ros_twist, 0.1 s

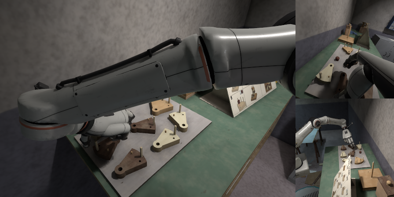R 767 122 926, 32 -16 -93, -38 -93 3, 114, tips 22 -1 177, 34 134 178, 9 134 178, -14 57 94, -30 55 84. Base. Camera 447 425 1349, 38 -73 -56, -89 -46 -1

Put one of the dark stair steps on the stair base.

twist: {linear: {x: -0.009, y: 0.019, z: -0.115}, angular: {x: 0.04, y: -0.01, z: 0.04}}
gripper: {position: 0.114}
thumb: {thumb_x: 0.000, thumb_y: 0.000, thumb_z: 0.000}
index: {index_x: 0.000, index_y: 0.000, index_z: 0.000}
middle: {middle_x: 0.000, middle_y: 0.000, middle_z: 0.000}
ring: {ring_x: 0.000, ring_y: 0.000, ring_z: 0.000}
little: {little_x: 0.000, little_y: 0.000, little_z: 0.000}
cmd_vel: {linear: {x: 0.000, y: 0.000}, angular: {z: 0.00}}
